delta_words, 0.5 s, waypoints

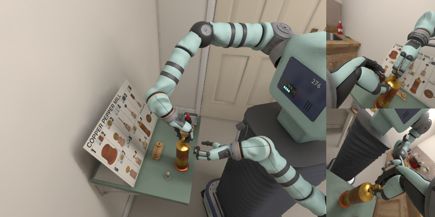R 60 624 461, 1 100 -5, 91 -3 -41, 12, tips 12 26 104, 20 51 105, 5 50 106. L 119 625 420, -58 47 67, 75 0 66, 32, tips 13 -17 105, 20 -62 106, 5 -62 105. Base. Camera 1686, -2 70 71, 100 3 0

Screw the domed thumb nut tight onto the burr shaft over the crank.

R down 4 close 12t501508498i499496499m500496499 L right 0 close 1t500500500i500500500m500500500 B500500500
